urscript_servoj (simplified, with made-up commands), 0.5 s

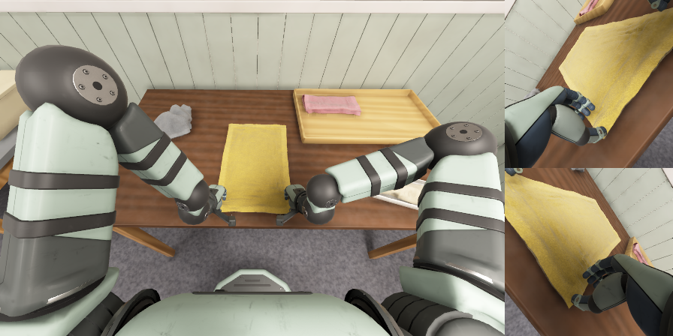R joints 103 31 60 139 71 45 8, 385 -125 40, -1 1 -100, 99 13 -1, 31, tips 12 18 104, 17 61 105, 3 62 105, -10 61 102. L joints 129 0 29 139 32 42 17, 383 105 42, -2 -1 -100, -99 15 1, 32, tips 13 -17 104, 18 -61 105, 3 -61 105, -11 -62 102. Torso joints 701. Base. Head 0 55. Camera 126 0 624, 57 0 -82, 0 -100 0
right: servoj([1.8061, 0.5459, 1.0557, 2.4315, 1.2354, 0.7878, 0.1369])
right: rq_move(157)
right: set_thumb([0.012, 0.018, 0.104])
right: set_index([0.017, 0.061, 0.105])
right: set_middle([0.003, 0.062, 0.105])
right: set_ring([-0.010, 0.061, 0.102])
left: servoj([2.2473, 0.0004, 0.4988, 2.4297, 0.5527, 0.7255, 0.3022])
left: rq_move(155)
left: set_thumb([0.013, -0.017, 0.104])
left: set_index([0.018, -0.061, 0.105])
left: set_middle([0.003, -0.061, 0.105])
left: set_ring([-0.011, -0.062, 0.102])
set_torso([0.701])
set_base([0.000, 0.000, 0.0000])
set_head([0.0009, 0.9614])

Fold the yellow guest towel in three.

right: servoj([1.8333, 0.5317, 1.0375, 2.4336, 1.2195, 0.7751, 0.1474])
right: set_thumb([0.013, 0.017, 0.104])
right: set_index([0.018, 0.062, 0.105])
right: set_ring([-0.011, 0.062, 0.103])
left: servoj([2.2578, -0.0014, 0.5049, 2.4319, 0.5554, 0.7155, 0.3084])
left: rq_move(156)
left: set_middle([0.004, -0.062, 0.105])
left: set_ring([-0.011, -0.061, 0.102])
set_base([0.000, 0.000, -0.0002])
